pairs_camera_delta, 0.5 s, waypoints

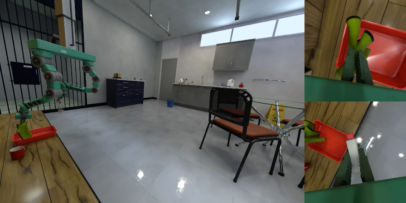R -1316 -11 1434, -44 89 15, -5 -19 98, 17. L -1482 261 1156, -43 88 21, 55 7 83, 7. Base. Camera 879, 7 -98 -19

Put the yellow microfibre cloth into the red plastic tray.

R: position x=-10 y=+96 z=-78 rotation rx=+0.2 ry=-10.5 rz=-0.6 grip=-5 | L: position x=+20 y=+90 z=+29 rotation rx=-0.2 ry=+0.4 rz=+0.3 grip=-2 | base forward=+0 left=+0 turn_left=+0.0
